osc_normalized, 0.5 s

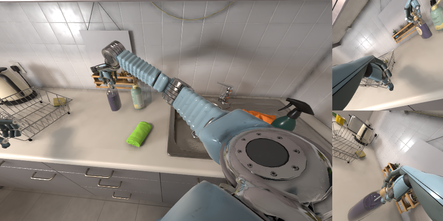R 751 -183 186, 0 0 -100, 100 5 0, 22, tips 15 59 129, 27 97 129, 7 99 127, -11 92 123, -28 94 106. L 670 233 132, 8 -4 -100, -88 47 -9, 27, tips 16 -67 127, 25 -111 127, 6 -111 127, -11 -112 122, -28 -115 106. Camera 105 -55 482, 58 -49 -65, -65 -76 0

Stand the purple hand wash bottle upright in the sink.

[-0.485, -0.054, 0.264, 0.000, 0.000, 0.000, 0.88, 0.002, 0.024, -0.006, -0.004, -0.007, -0.004, 0.001, -0.006, -0.005, 0.000, 0.000, 0.000, 0.000, 0.000, 0.000, 0.000, 0.001, 0.000, 0.000, 0.000, 0.000, 0.49, 0.000, 0.000, 0.000, 0.000, 0.000, 0.000, 0.000, 0.000, 0.000, 0.000, 0.000, 0.000, 0.000, 0.000, 0.000]
